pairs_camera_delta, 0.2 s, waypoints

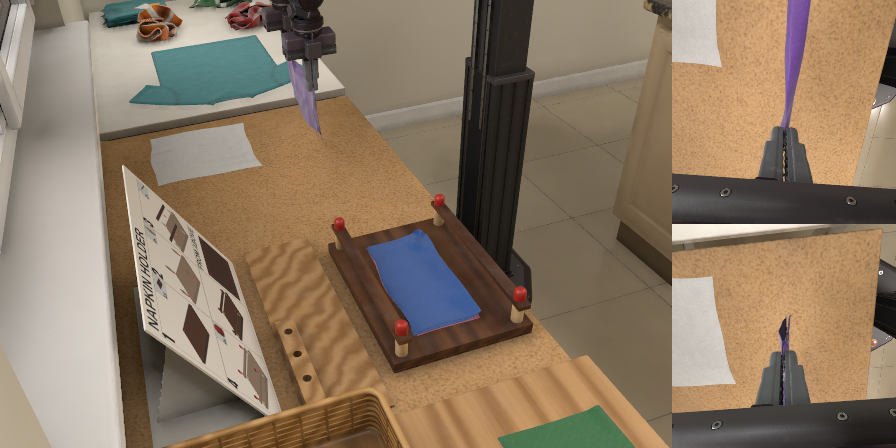R -115 -424 1651, 6 82 57, 95 -22 22, 2. L -55 -315 1490, 4 81 59, 95 -21 22, 2. Base. Camera 814, -5 -81 -58

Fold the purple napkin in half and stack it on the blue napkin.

R: position x=-4 y=+9 z=-32 rotation rx=-0.2 ry=+0.0 rz=-0.1 grip=-2 | L: position x=-4 y=+9 z=-32 rotation rx=+0.0 ry=+0.1 rz=-0.1 grip=-2
